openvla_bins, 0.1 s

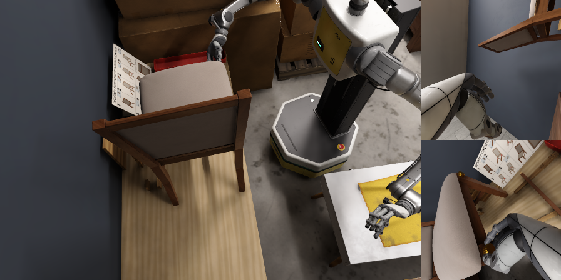R 31 -373 1510, 19 88 -43, -58 46 67, 18, tips 16 32 134, 27 65 134, 6 68 135, -11 47 60. L 597 331 1146, -63 76 -14, 57 59 58, 57, tips 13 -14 134, 25 -87 135, 6 -88 135, -11 -89 131. Base. Camera 1598, -10 -43 -90

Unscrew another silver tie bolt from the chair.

128 128 128 122 95 145 7 128 128 128 128 128 128 128 128 128 128 128 128 128 128 128 128 128 128 139 128 128 128 128 128 128 128 128 128 128 128 128 128 128 128
